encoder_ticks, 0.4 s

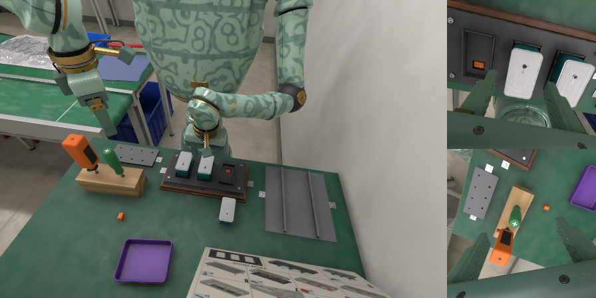R joints 113 43 -114 118 -108 89 -77, 393 -184 321, 0 0 -100, 86 52 0, 85. L joints 33 13 -60 103 84 -135 107, 341 36 120, -1 0 -100, -13 -99 0, 60. Torso joints 450. Base. Camera 736 70 636, -64 3 -76, -2 100 5
3329,2541,751,3392,819,3059,1177,85,2426,2193,1370,3221,3008,514,3271,60,450,0,0,2048

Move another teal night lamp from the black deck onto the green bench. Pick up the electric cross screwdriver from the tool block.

3309,2654,714,3418,761,3050,1300,80,2426,2191,1367,3222,3012,510,3279,60,450,0,0,2048
